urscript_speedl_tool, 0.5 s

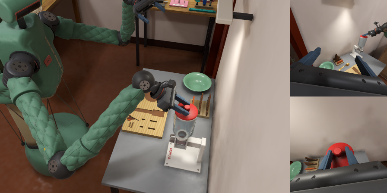R 167 792 697, 82 55 -15, -18 0 -98, 41. L 57 713 1288, 68 17 -71, -73 20 -65, 110. Base. Camera 1958, 0 72 69, 100 0 0

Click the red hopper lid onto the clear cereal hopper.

speedl(in_tool([0.022, -0.001, -0.058, 0.00, 0.00, 0.00]), a=5) # right
rq_move(159) # right
speedl(in_tool([0.001, 0.000, -0.002, 0.00, 0.00, 0.00]), a=5) # left
rq_move(0) # left
set_base([0.000, 0.000, 0.000])
